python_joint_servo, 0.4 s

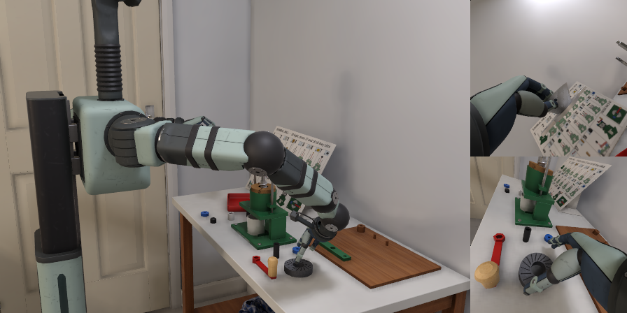R joints 96 49 45 76 13 -44 -82, 495 -243 54, -36 29 -89, 63 78 0, 81, tips 12 -11 103, 20 89 104, 5 90 105, -8 34 55. L joints 117 111 52 129 -3 -7 -104, 458 314 284, 70 -38 -60, -54 26 -80, 0, tips 13 -37 103, 19 -46 105, 5 -45 105, -9 -37 47. Torso joints 711. Base. Camera -131 -1227 609, 39 89 -24, 92 -40 0
right.servo_j([1.667, 0.852, 0.782, 1.322, 0.229, -0.775, -1.438])
right.gripper.move(0.081)
right.move_thumb(0.012, -0.011, 0.103)
right.move_index(0.020, 0.089, 0.104)
right.move_middle(0.005, 0.090, 0.105)
right.move_ring(-0.008, 0.034, 0.055)
left.servo_j([2.034, 1.938, 0.908, 2.245, -0.045, -0.124, -1.811])
left.gripper.move(0.000)
left.move_thumb(0.013, -0.037, 0.103)
left.move_index(0.019, -0.046, 0.105)
left.move_middle(0.005, -0.045, 0.105)
left.move_ring(-0.009, -0.037, 0.047)
torso.move(0.711)
base.move(0.000, 0.000, 0.000)

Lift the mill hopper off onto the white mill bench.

right.servo_j([1.666, 0.852, 0.781, 1.323, 0.228, -0.774, -1.439])
right.move_index(0.020, 0.089, 0.105)
left.servo_j([2.014, 1.979, 0.586, 2.120, -0.290, -0.268, -1.988])
left.move_thumb(0.019, -0.076, 0.073)
left.move_index(0.014, -0.023, 0.091)
left.move_middle(0.003, -0.021, 0.087)
